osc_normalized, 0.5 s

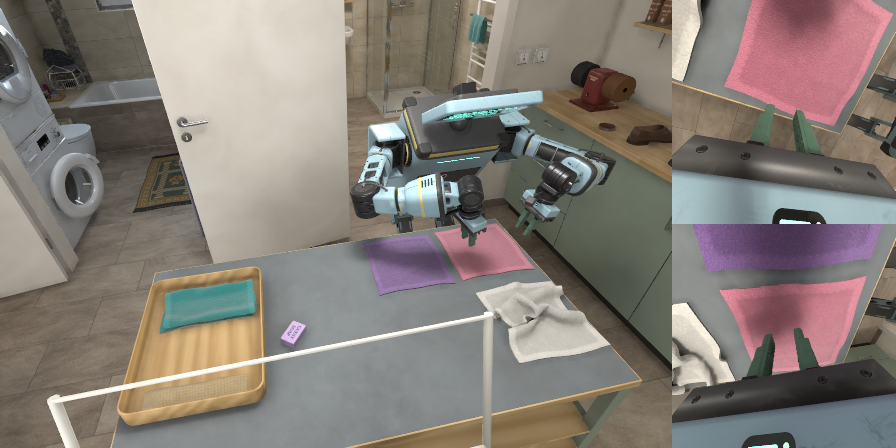R 484 -95 98, -12 20 -97, -99 -14 9, 28. L 479 105 97, -9 -24 -97, -98 -14 13, 28. Base. Camera 1366 -678 910, -79 13 -60, 20 98 -4

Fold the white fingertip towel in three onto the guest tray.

[0.170, -0.018, -0.018, -0.073, -0.208, 0.434, 0.49, 0.189, -0.006, -0.016, 0.078, -0.040, 0.433, 0.49, 0.000, 0.000, 0.000]
